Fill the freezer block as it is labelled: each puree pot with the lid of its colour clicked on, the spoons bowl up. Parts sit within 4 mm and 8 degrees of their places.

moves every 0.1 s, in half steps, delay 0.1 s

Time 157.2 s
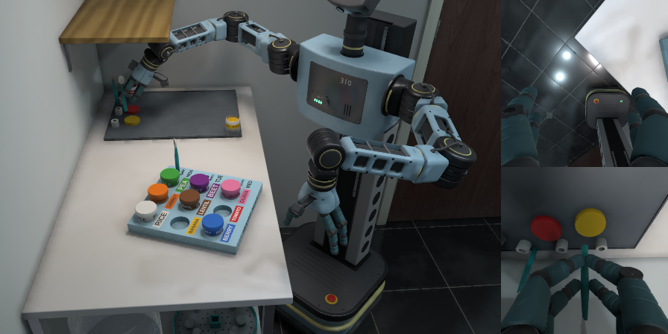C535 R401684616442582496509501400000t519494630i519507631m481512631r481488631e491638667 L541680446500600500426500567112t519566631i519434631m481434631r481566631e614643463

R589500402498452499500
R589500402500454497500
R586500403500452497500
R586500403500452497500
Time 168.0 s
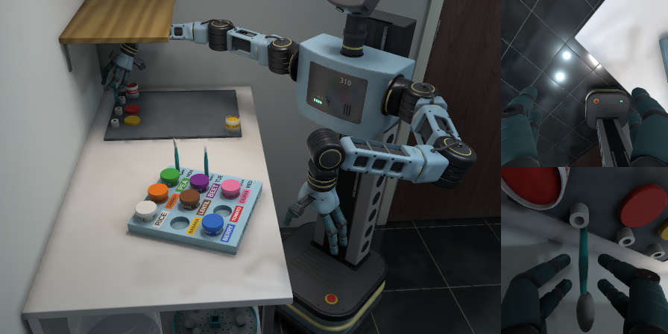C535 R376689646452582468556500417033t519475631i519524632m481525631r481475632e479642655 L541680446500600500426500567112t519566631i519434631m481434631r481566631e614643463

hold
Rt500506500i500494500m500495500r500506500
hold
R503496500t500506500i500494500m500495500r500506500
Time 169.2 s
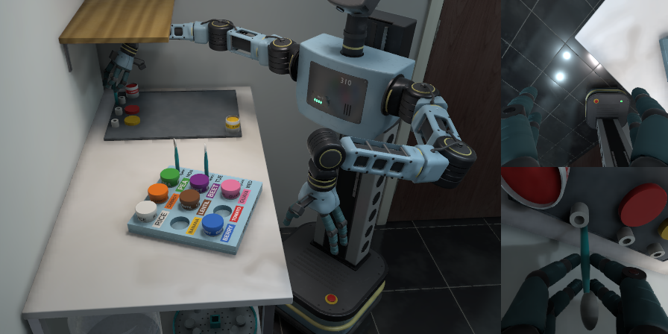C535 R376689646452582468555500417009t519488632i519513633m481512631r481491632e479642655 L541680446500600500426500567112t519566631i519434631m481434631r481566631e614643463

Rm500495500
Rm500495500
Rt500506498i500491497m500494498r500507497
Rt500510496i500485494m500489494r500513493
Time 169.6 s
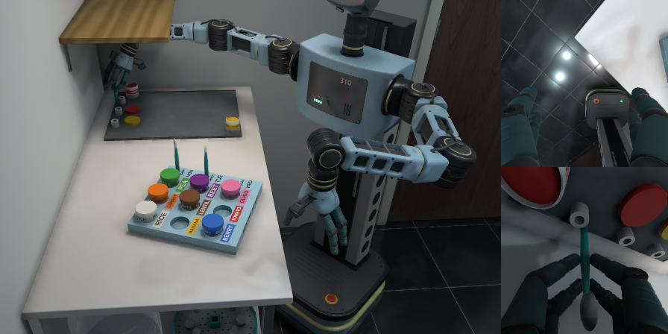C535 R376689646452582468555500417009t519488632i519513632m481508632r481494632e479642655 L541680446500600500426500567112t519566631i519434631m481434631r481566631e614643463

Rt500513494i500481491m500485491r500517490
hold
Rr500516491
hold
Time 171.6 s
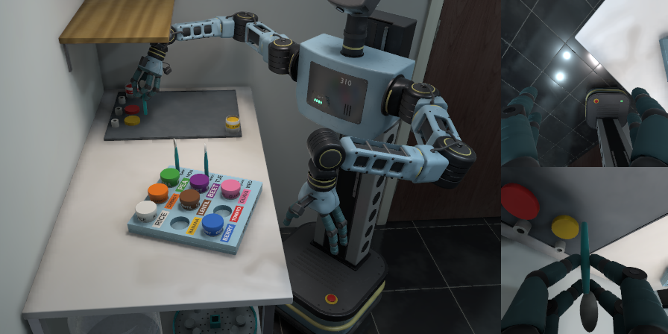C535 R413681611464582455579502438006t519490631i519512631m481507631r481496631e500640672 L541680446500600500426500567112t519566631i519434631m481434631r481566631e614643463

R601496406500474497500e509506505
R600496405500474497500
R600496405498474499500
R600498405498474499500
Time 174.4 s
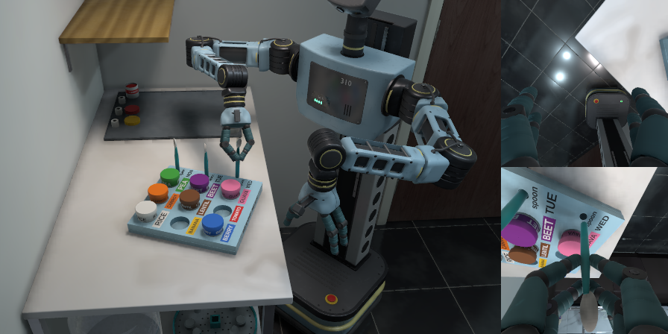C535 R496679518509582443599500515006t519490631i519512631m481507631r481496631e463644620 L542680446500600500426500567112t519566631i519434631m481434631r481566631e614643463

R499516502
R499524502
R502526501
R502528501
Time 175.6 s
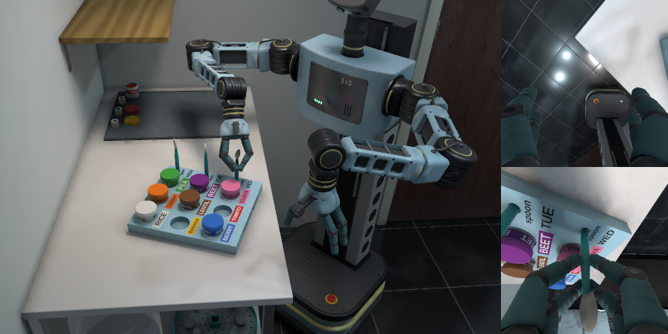C535 R496688518509582443599500515006t519490631i519512631m481507631r481496631e463647621 L542680446500600500426500567112t519566631i519434631m481434631r481566631e614643463

Rt501500500i500501500m500499500r500499500
Rt500498500i500502500m500502500r500498500
R502502501t500496500i500504500m500504500r500496500
Rt499490500i500509500m500511500r500487500
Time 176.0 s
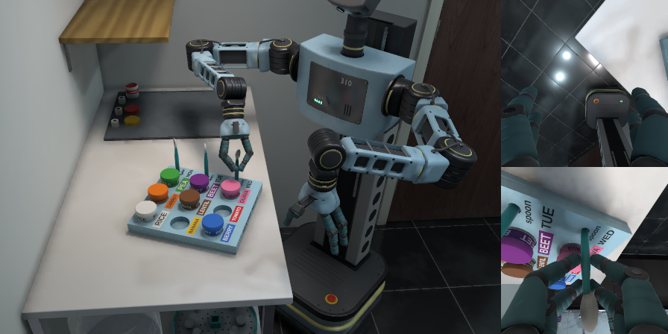C535 R496688518509582443599500515010t519488631i519514632m481509631r481494631e463647621 L541680446500600500426500567112t519566631i519434631m481434631r481566631e614643463

R502500501t500485499i500514499m500515500r500482500
Rt500490500i500509500m500513500
Ri500504500
hold
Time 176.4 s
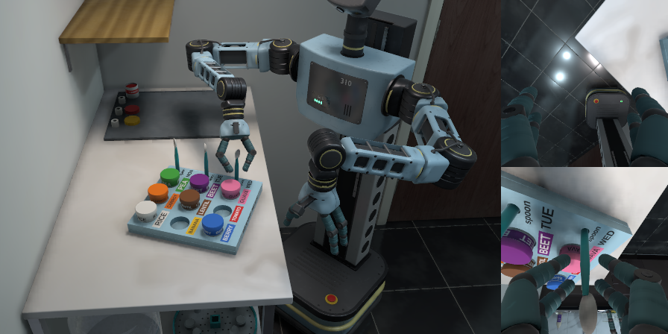C535 R496688518509582443599500515034t519475631i519525631m481522631r481478631e463648621 L541680446500600500426500567112t519566631i519434631m481434631r481566631e614643463

Rr500498500
hold
hold
hold
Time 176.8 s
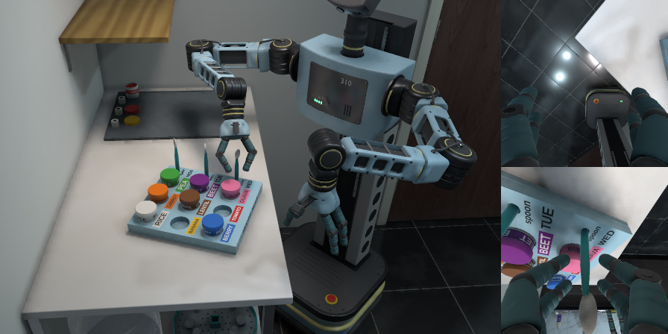C535 R496688518509582443599500515035t519475631i519525632m481525631r481475631e463648621 L541680446500600500426500567112t519566631i519434631m481434631r481566631e614643463

hold
R500500503
hold
hold
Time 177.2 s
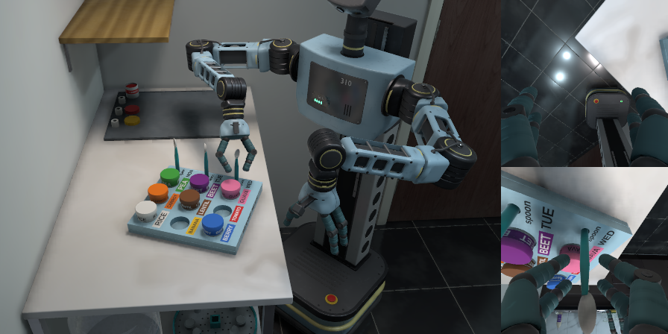C535 R496688518509582443599500515035t519475631i519525632m481525631r481475631e463648621 L541680446500600500426500567112t519566631i519434631m481434631r481566631e614643463

hold
hold
R499496514
R497492530
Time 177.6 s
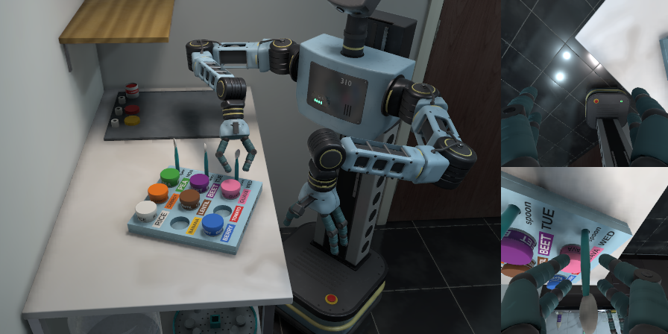C535 R496688518509582443599500515035t519475631i519525632m481525631r481475631e463648621 L541680446500600500426500567112t519566631i519434631m481434631r481566631e614643463

R494484556
R490480574500498500500
R492482575500492500500
R492488565500484500500
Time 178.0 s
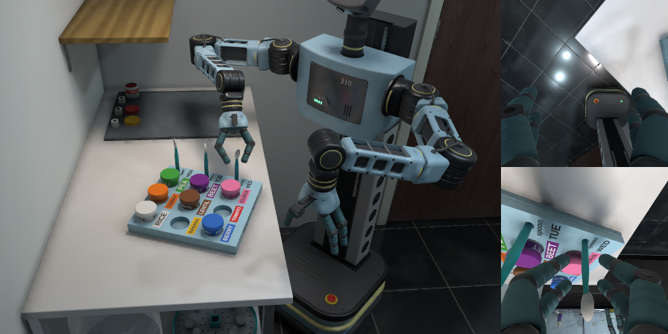C535 R494686528509582443599500516035t519475631i519525632m481525631r481475631e465646630 L541680446500600500426500567112t519566631i519434631m481434631r481566631e614643463

R494496553502472501500
R494502546502462501500
R495502545501458498500
R495502545501456498500
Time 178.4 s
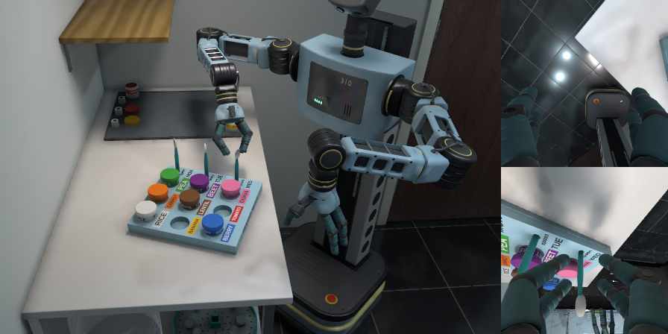C535 R493685537518582446595500532034t519475631i519525632m481525631r481475631e470644641 L541680446500600500426500567112t519566631i519434631m481434631r481566631e614643463

R497502543500456500500
R498504542500458500500
R500502533500466500500
R500502523500478500500
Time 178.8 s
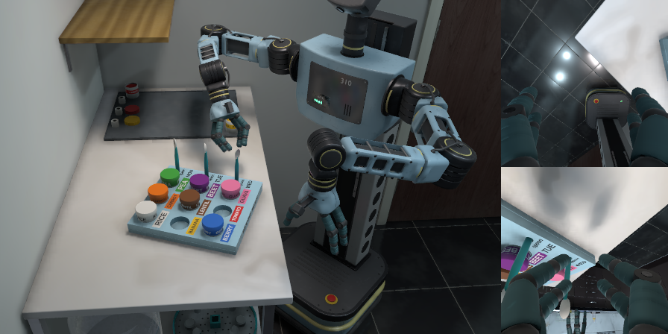C535 R493686544531582452584500554034t519475631i519525632m481525631r481475631e473643647 L541680446500600500426500567112t519566631i519434631m481434631r481566631e614643463

R500500513500488500500
hold
hold
hold
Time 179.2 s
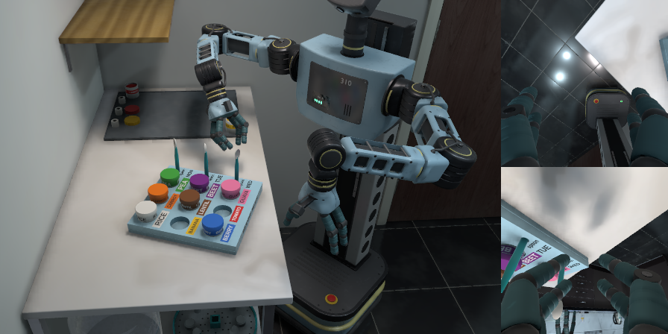C535 R492686546535582454580500561034t519475631i519525632m481525631r481475631e474643648 L541680446500600500426500567112t519566631i519434631m481434631r481566631e614643463

B499500501
B495495510
B487487526
B479478544
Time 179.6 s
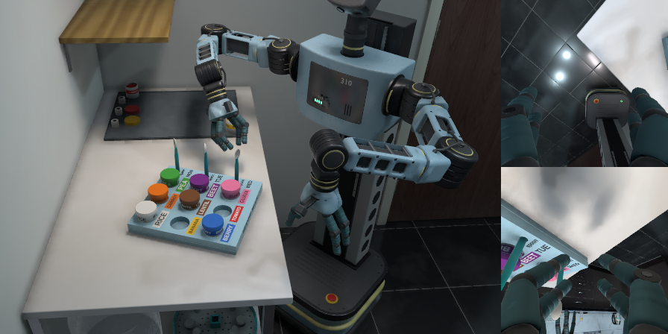C535 R493686546536582455578500562034t519475631i519525632m481525631r481475631e473643648 L544680446500600500424500566112t519566631i519434631m481434631r481566631e615643464

B472471557
B469467563
B469467563
B472470557
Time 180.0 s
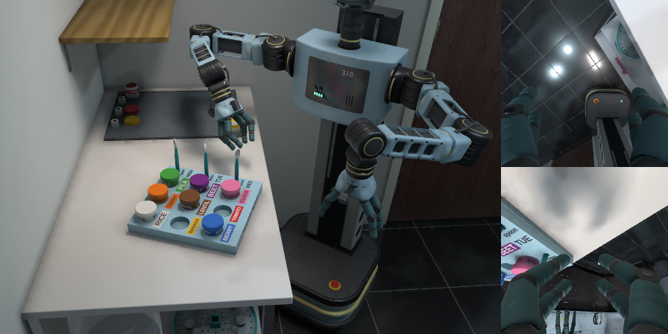C535 R499685549543582461567500574034t519475631i519525632m481525631r481475631e463643646 L566679459500600500415500552112t519566631i519434631m481434631r481566631e632643485

B478477546
B486486529
hold
R505500497
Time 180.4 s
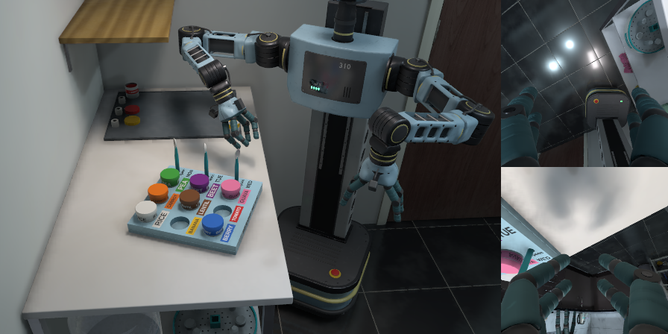C535 R502686551547582467558500582034t519475631i519525632m481525631r481475631e454643641 L579679469500600500409500542112t519566631i519434631m481434631r481566631e643643506

hold
hold
hold
hold
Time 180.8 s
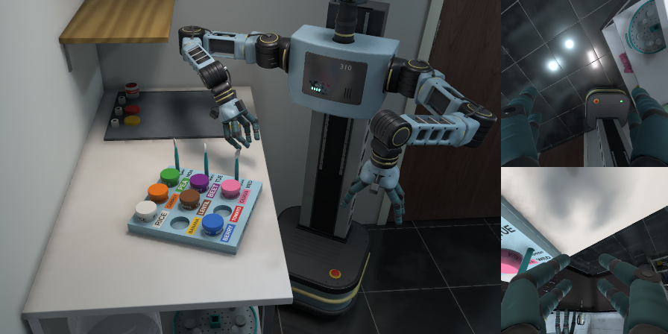C535 R503686550547582467558500581034t519475631i519525632m481525631r481475631e454643641 L579680468500600500409500542112t519566631i519434631m481434631r481566631e643643506

hold
hold
hold
hold
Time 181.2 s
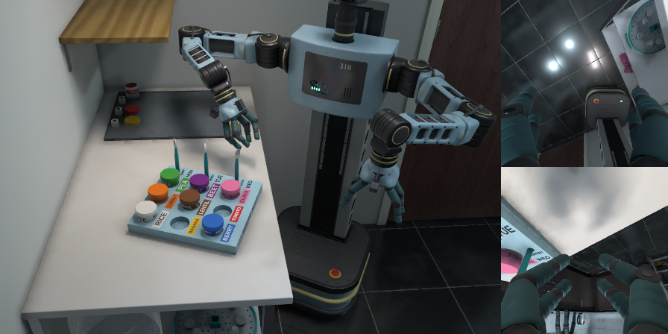C535 R503686550547582467558500581034t519475631i519525632m481525631r481475631e454643642 L579680468500600500409500542112t519566631i519434631m481434631r481566631e643643507

R493500509502498501500t500498500i500502500m500502500r500498500
R480500520502496504500t500489500i500511500m500511500r500489500
R457502535503492505500m500511500
R437502552505486509500
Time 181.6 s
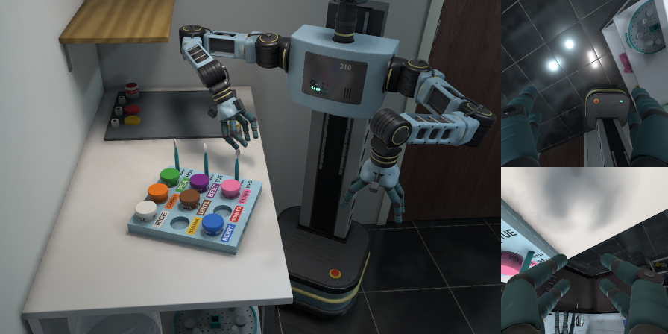C535 R500686552546583468557500582046t519469631i519530632m481530631r481470631e455643643 L579680468500600500409500542112t519566631i519434631m481434631r481566631e643643507

R419504568507482511500
R408504578509480515500
R403504582509480515500
R400504582508478516500
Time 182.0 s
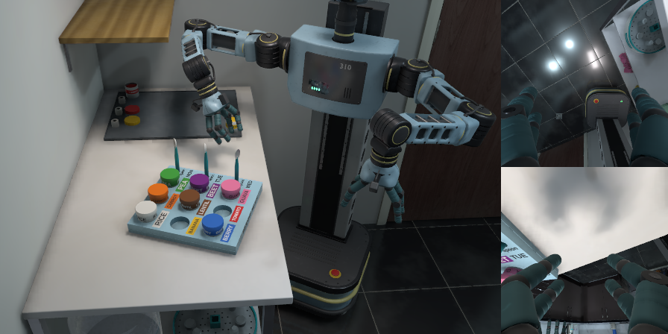C535 R486687563544586476548500587056t519464631i519536632m481536631r481465631e458641652 L579680469500600500409500542112t519566631i519434631m481434631r481566631e643643507

R399504584508478516500
R399504584508478516500e523494538
R401504585509478517500e521494532
R399506584508478519500e519496528
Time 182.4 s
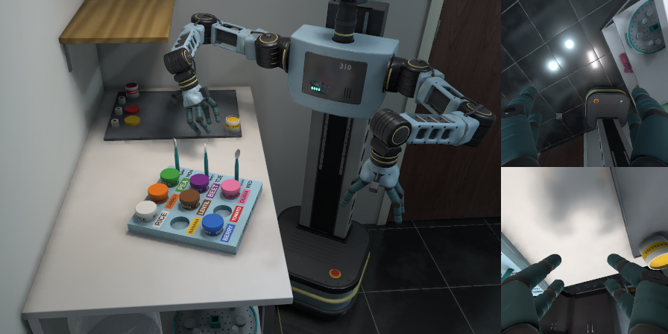C535 R469688577539591484537501593056t519464631i519536632m481536631r481464631e463638660 L579680469500600500409500542112t519566631i519434631m481434631r481566631e643643507

R399506584506478518500e517496524
R399504584506478518500
R401504585506478518500
R401506585505478519500
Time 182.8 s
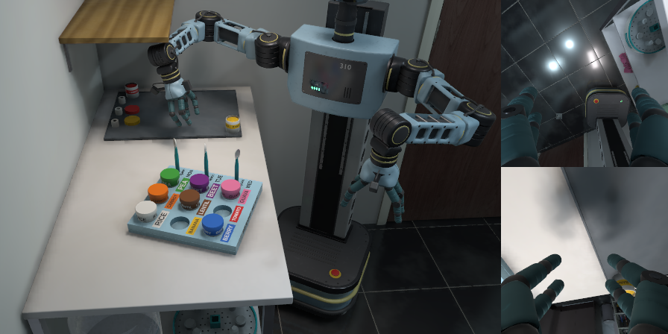C535 R451689591531595491525501597056t519464631i519536632m481536631r481464631e466638665 L579680469500600500409500542112t519566631i519434631m481434631r481566631e643643507

R401506585505478519500
R399504584504478518500
R399504584504478518500e507502508
R399504584502478520500
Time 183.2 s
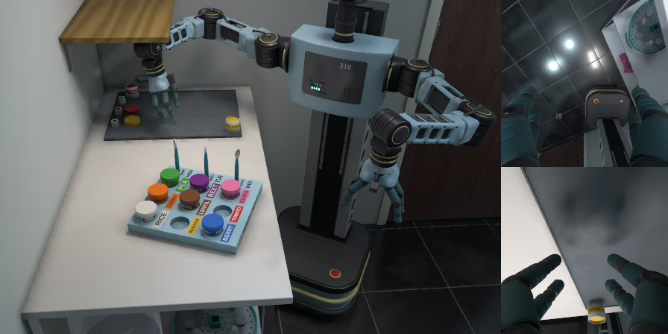C535 R433690605523597497512501599056t519464631i519536632m481536631r481464631e469636668 L579680469500600500409500542112t519566631i519434631m481434631r481566631e643643507

R401506585502478520500
R401504585502478520500
R401504585502478520500
R401504585501480521500
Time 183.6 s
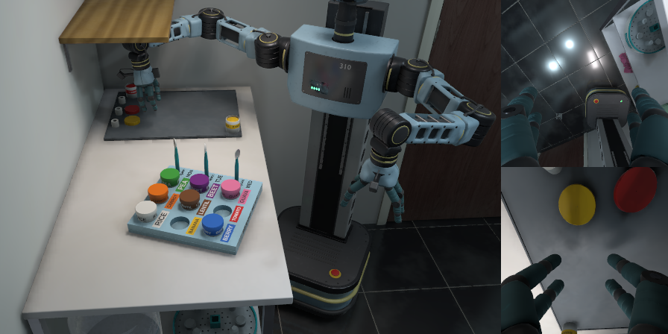C535 R416691620513599499500501600056t519464631i519536632m481536631r481464631e469636668 L579680469500600500409500542112t519566631i519434631m481434631r481566631e643643507

R406504578500480520500e490508490
R415504573499482517500
R434504555500486513500
R456502539501490511500
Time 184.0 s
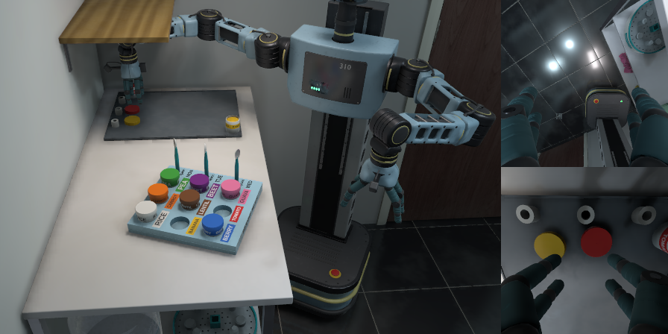C535 R400692633504600499488501599056t519464631i519536632m481536631r481464631e468637666 L579680469500600500409500542112t519566631i519434631m481434631r481566631e643643507

R477500520
R491498508
hold
hold
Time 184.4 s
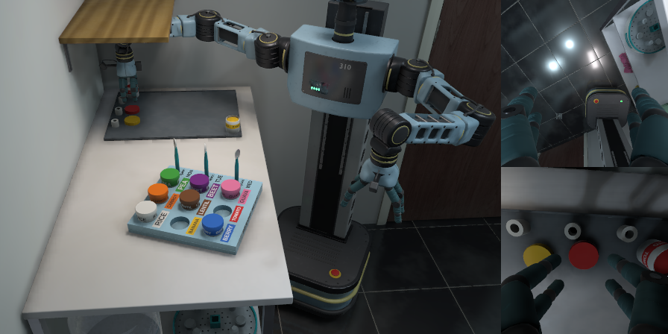C535 R395693636500600500485500599056t519464631i519536632m481536631r481464631e466637665 L579680469500600500409500542112t519566631i519434631m481434631r481566631e643643507

hold
hold
hold
R503498500
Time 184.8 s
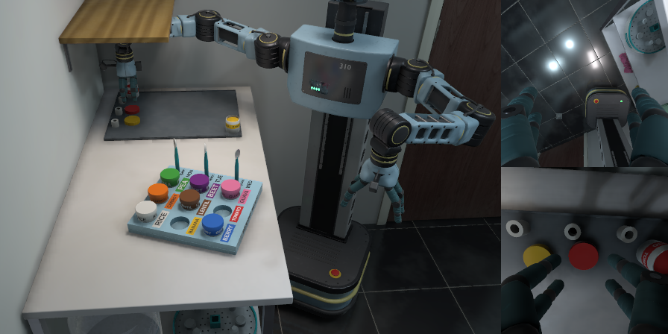C535 R395693636500600500485500599056t519464631i519536632m481536631r481464631e466637665 L579680469500600500409500542112t519566631i519434631m481434631r481566631e643643507

hold
hold
R503506500
R503518500498500499500
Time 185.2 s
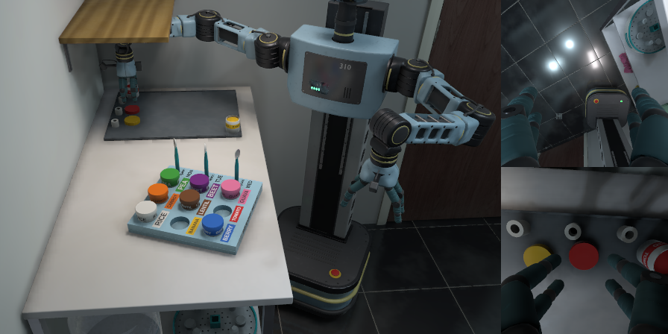C535 R395693636500600500485500599056t519464631i519536632m481536631r481464631e466637665 L579680469500600500409500542112t519566631i519434631m481434631r481566631e643643507

R504538498
R504554498
R503558500
R503552500
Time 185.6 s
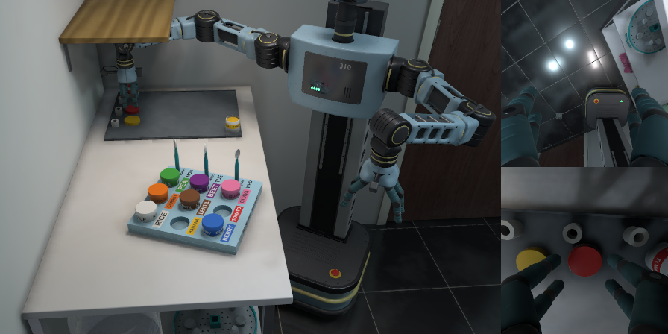C535 R395700636501600500485501599056t519464631i519536632m481536631r481464631e466638665 L579680469500600500409500542112t519566631i519434631m481434631r481566631e643643507

R503538502
R503526502
R503514502
hold
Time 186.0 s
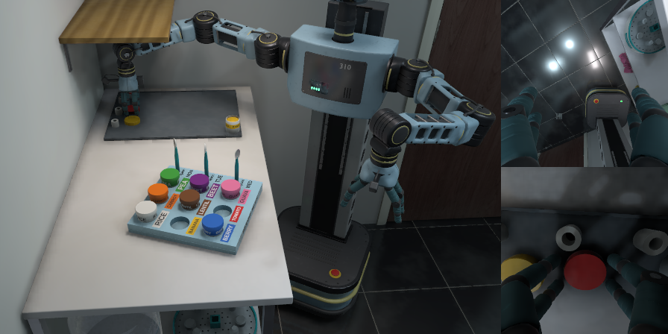C535 R395706636500600500485501599056t519464631i519536631m481536631r481464631e466638664 L579680469500600500409500542112t519566631i519434631m481434631r481566631e643643507

hold
hold
Rt500506500i500494500m500494500r500506500
Rt500512500i500488500m500488500r500512500
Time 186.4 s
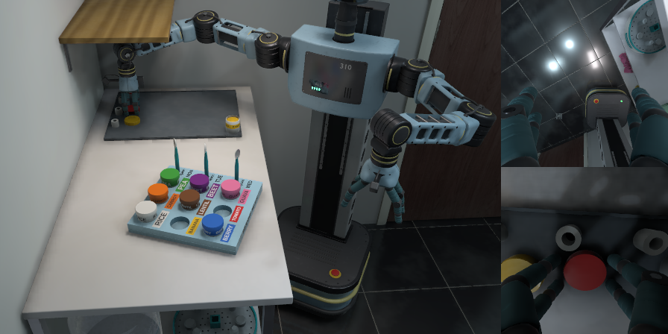C535 R395706636500600500485500599056t519464631i519536631m481536631r481464631e466638664 L580680469500600500409500542112t519566631i519434631m481434631r481566631e643643507

Rr500512500
Rt500507500i500488500m500489500r500505500
Rt500501500i500499500m500499500
Rt500505498i500493498m500493498r500506498
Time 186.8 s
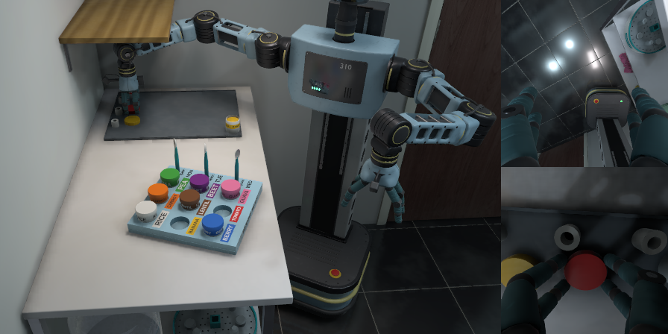C535 R395706636500600500485500599044t519472632i519531632m481529632r481473631e466638664 L580680469500600500409500542112t519566631i519434631m481434631r481566631e643643506

Rt500509498i500487497m500488497r500513497
Rt500511497i500482496m500483496r500516496
Rm500483496
Ri500483496r500513496
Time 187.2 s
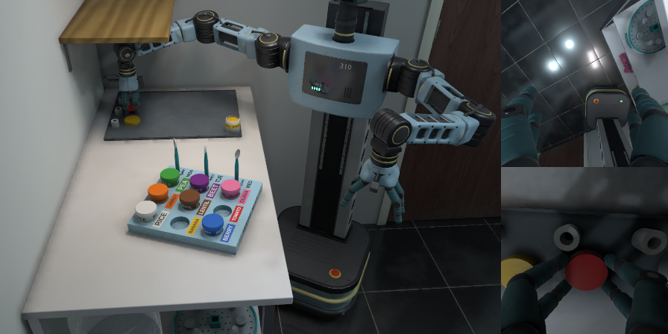C535 R395706636500600500485500599041t519474631i519531631m481529631r481476631e466638664 L579680469500600500409500542112t519566631i519434631m481434631r481566631e643643506

Rm500484496
hold
hold
R501490498
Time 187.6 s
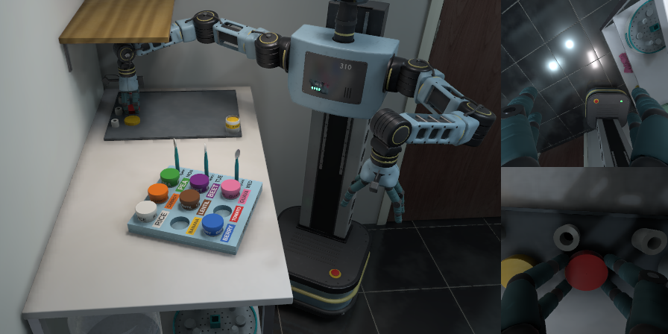C535 R395706636500600500485500599041t519474630i519531631m481529631r481476631e465638664 L579680469500600500409500542112t519566631i519434631m481434631r481566631e643643506

R500472503
R496444525
R493422551e509498512
R491420579
